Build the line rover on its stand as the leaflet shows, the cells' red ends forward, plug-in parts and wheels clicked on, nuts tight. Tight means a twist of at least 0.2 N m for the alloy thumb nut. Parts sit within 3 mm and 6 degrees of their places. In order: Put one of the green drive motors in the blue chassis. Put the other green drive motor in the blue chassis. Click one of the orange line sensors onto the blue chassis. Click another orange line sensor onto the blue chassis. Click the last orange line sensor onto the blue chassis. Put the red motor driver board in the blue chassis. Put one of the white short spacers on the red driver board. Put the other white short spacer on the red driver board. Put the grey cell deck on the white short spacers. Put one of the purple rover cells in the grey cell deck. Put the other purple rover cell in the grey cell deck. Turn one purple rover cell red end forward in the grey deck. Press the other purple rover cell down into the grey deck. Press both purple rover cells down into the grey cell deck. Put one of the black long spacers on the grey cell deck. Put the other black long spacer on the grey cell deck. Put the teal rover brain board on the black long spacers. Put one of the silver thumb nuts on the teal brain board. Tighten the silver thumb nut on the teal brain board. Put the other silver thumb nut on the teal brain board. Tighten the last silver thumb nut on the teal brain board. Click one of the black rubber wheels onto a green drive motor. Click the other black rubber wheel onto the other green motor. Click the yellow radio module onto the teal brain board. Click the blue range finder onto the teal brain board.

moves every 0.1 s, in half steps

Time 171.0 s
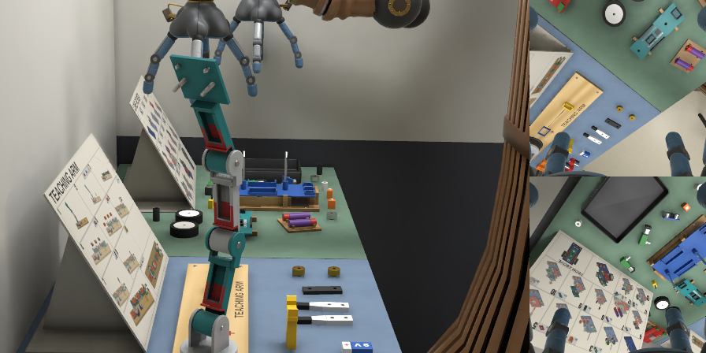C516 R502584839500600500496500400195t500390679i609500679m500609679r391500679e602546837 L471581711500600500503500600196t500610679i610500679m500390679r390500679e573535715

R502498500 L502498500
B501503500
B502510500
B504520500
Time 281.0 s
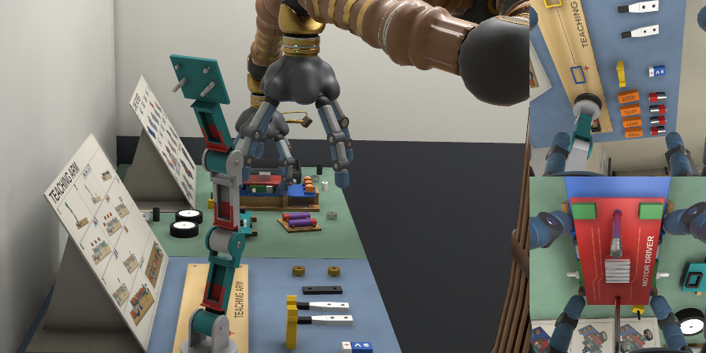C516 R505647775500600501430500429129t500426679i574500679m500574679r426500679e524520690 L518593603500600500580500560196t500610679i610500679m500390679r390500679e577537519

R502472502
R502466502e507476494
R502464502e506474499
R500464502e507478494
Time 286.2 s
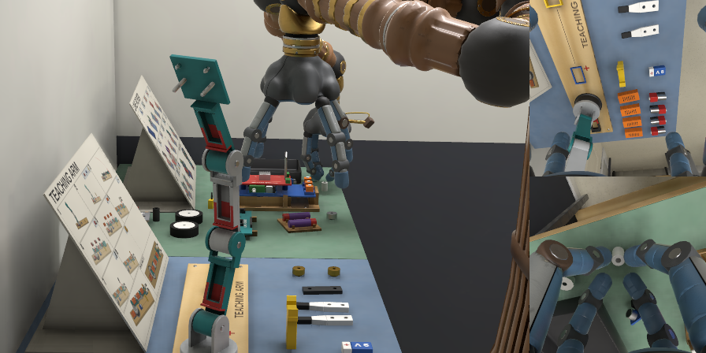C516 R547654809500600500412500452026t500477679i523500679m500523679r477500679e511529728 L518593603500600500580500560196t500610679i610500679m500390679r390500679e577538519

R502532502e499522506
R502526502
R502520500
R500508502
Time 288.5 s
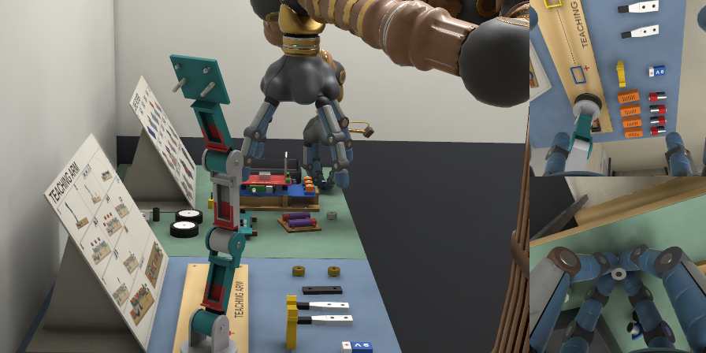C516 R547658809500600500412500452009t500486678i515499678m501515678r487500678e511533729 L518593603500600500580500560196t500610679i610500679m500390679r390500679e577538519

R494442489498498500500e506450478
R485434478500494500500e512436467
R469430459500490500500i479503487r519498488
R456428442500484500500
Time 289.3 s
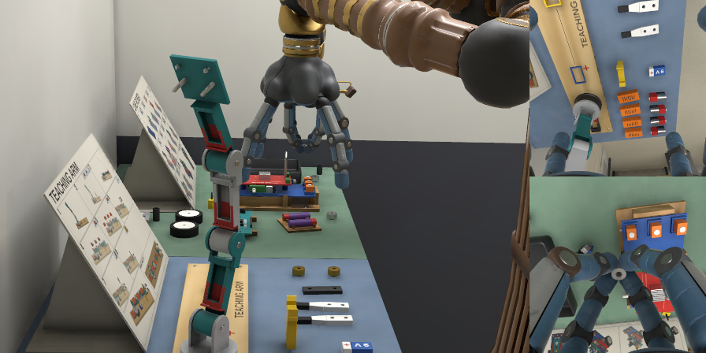C516 R530629788500600500423500436009t500486678i515500678m501515678r487500678e524505699 L518593603500600500580500560196t500610679i610500679m500390679r390500679e577538519

R451454439500484500500e549502410
R461470447498486500500e538506433
R475492466498490500500e520504467
R485510485
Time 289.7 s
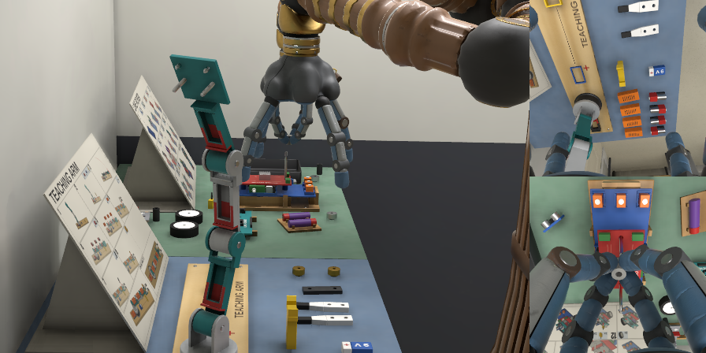C516 R521622776500600500430500429009t500486678i515500678m501515678r487500678e532504684 L518593603500600500580500560196t500610679i610500679m500390679r390500679e577538519

R495510497498498500500
hold
R502500502
hold
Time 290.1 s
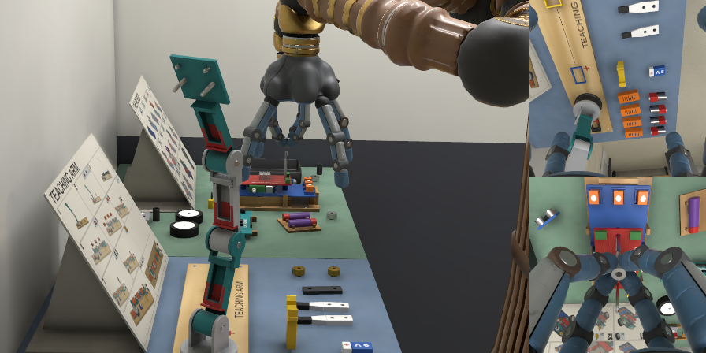C516 R520623775500600500431500428009t500486678i515500678m501515678r487500678e532505684 L518593604500600500580500560196t500610679i610500679m500390679r390500679e577538519

hold
R502506502500500502500
R503512504t501513492m497479487r519497488
R503510504
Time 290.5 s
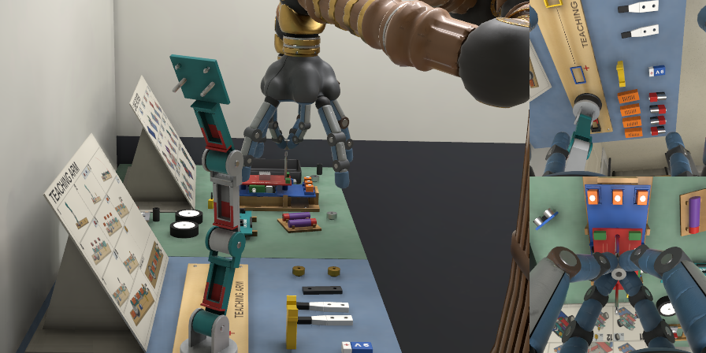C516 R520625775499600500431499428009t500486678i515500678m501515678r487500678e532506684 L518593603500600500580500560196t500610679i610500679m500390679r390500679e577538519

R500508502
R502508502
R502510502
R502510502
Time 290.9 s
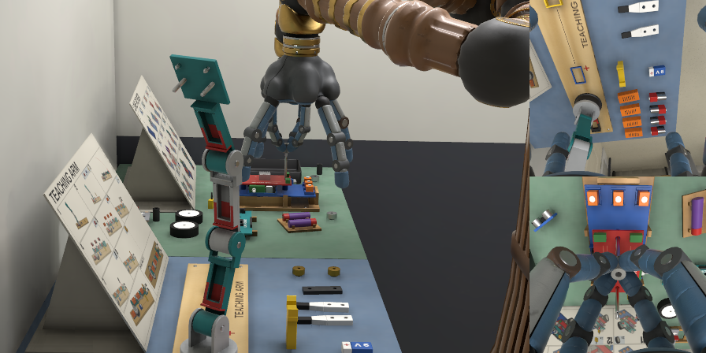C516 R520627775499600500431499428009t500486678i515500678m500515678r487500678e531508684 L518593603500600500580500560196t500610679i610500679m500390679r390500679e577538519

R502508502
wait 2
R503500504
hold
R502502502
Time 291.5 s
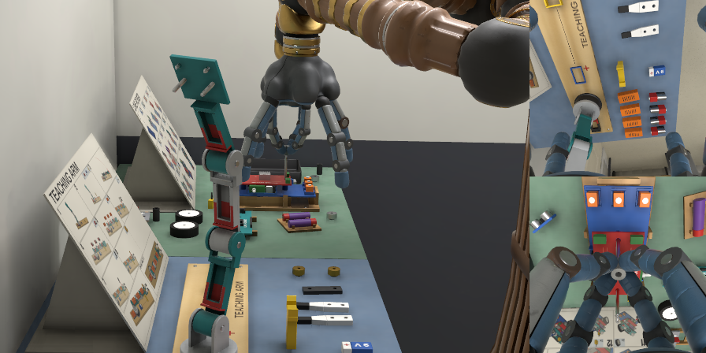C516 R520628775499600500431499428009t500486678i515500678m500515678r487500678e531509685 L518593603500600500580500560196t500610679i610500679m500390679r390500679e577538519

R502516502
R502532502e492522502
R502542502e490528502
R500544502e489532504
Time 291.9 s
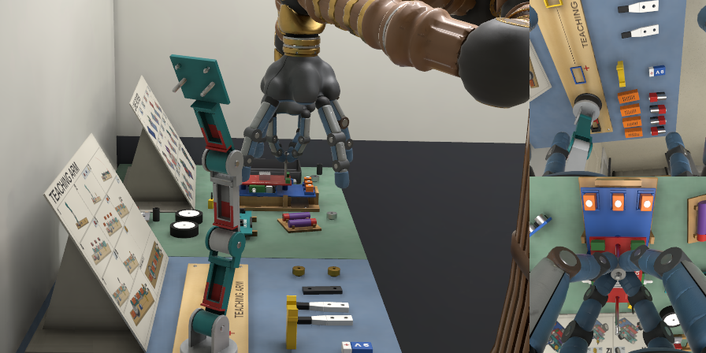C516 R520634775499600500431499428009t500486678i515500678m500515678r486499678e529513685 L518593603500600500580500560196t500610679i610500679m500390679r390500679e577538519

R502542502e490532502
R502538502e492528502
R502530502e494522501
R502518502
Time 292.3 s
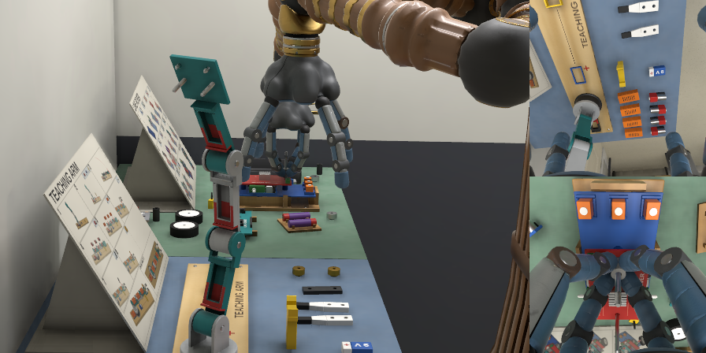C516 R520643775499600500431499428009t500486678i515500678m500515678r486499678e527519687 L518593603500600500580500560196t500610679i610500679m500390679r390500679e577538519

R502508502
Rt501510495i484502491m499484491r515499491
Rt500503498i495501497m500494497r505500497
Rt500499500i501500500m500501500r500500499
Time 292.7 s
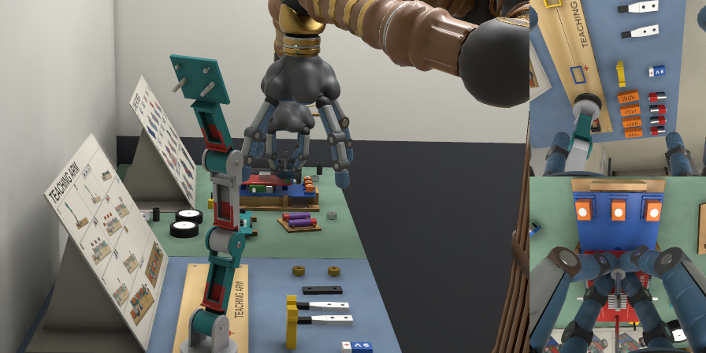C516 R520643775499600500431499428009t500486678i515500678m500515679r485500679e527520687 L518593603500600500580500560196t500610679i610500679m500390679r390500679e577538519

Rt500498500i502500500m500501500r499500500
Rt500498500i503500500m500502499r499500499
Rt500497501i503501501r498500500
Rt500496501i503501501m500502500
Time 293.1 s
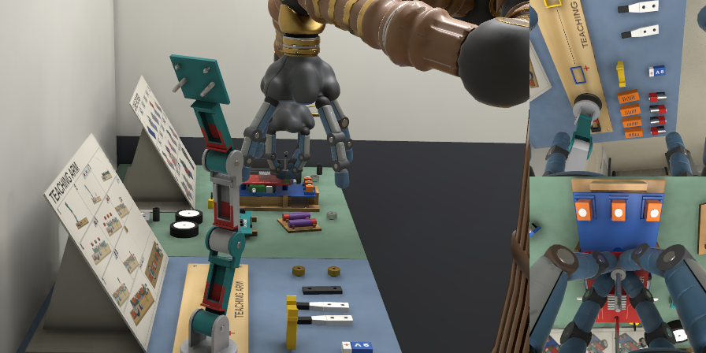C516 R520643775499600500430499428013t500485677i516499677m500518678r483500678e527520687 L518593603500600500580500560196t500610679i610500679m500390679r390500679e577538519

Ri504501501m500502500
Rt500495501m500501500
Ri505502502
Rt500494502i505502502
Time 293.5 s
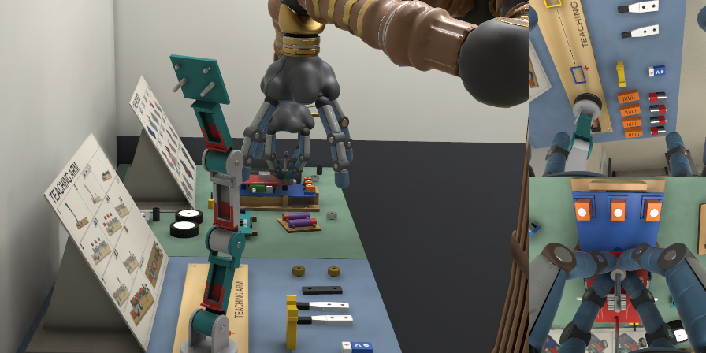C516 R520643775499600500431499428015t500484676i517499677m500519678r482500679e527520687 L518593603500600500580500560196t500610679i610500679m500390679r390500679e577538519

hold
Rt500494503i506503503
hold
Rt500492503i508504503m500502500r498500500
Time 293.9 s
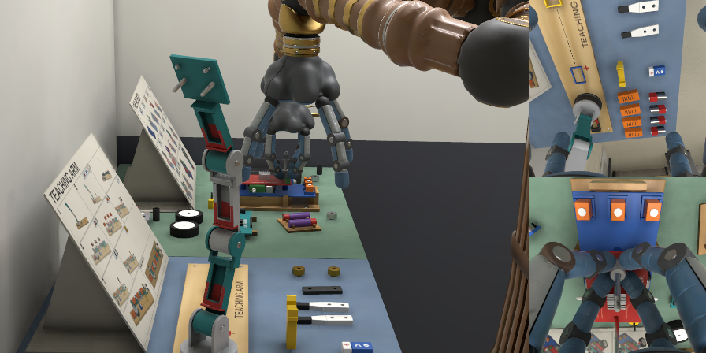C516 R520643775499600500431499428016t500483676i517498677m500519678r482500679e527520687 L518593603500600500580500560196t500610679i610500679m500390679r390500679e577538519

Rt500491504i509504503
Rt500491504i509504503
Rt500491504i509505503
Rt500490504i508505503
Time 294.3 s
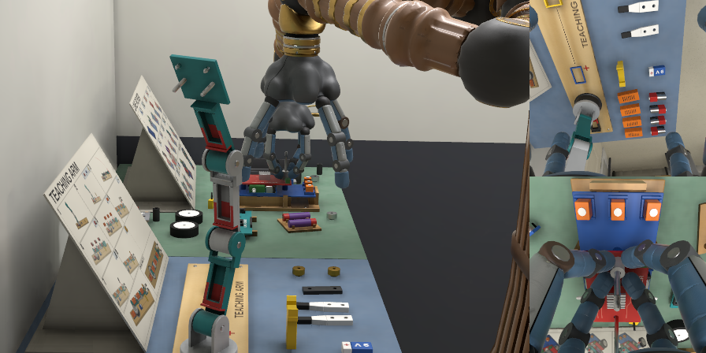C516 R520643775499600500431499428022t500479678i523500678m500521678r481500679e527520687 L518593603500600500580500560196t500610679i610500679m500390679r390500679e577538519

Rt500495502
Ri501501501
R502488502t500504498i496498498m500498499r504500498
R502466502t500506498i493498497m500497499
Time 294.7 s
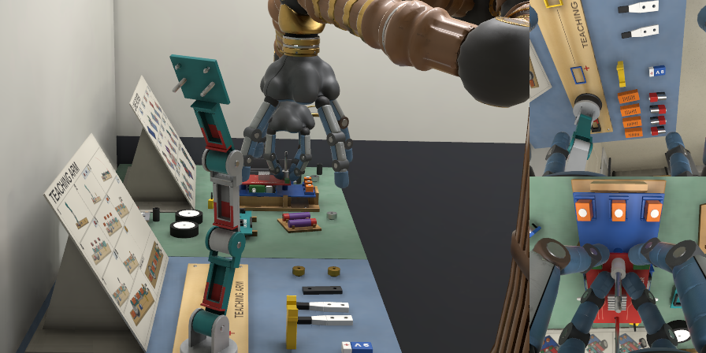C516 R520643775499600500431499428026t500474680i527502680m500520678r481500678e527520687 L518593603500600500580500560196t500610679i610500679m500390679r390500679e577538519

R502450502t500505498r502500498e512462489
R502442502t500504498i495499498m500497499r501500499e514456491
R503448504500500500500t500499500i502499501m500502501r495500502e513462493
R503462504t500499501i501499502m500504502e511476492
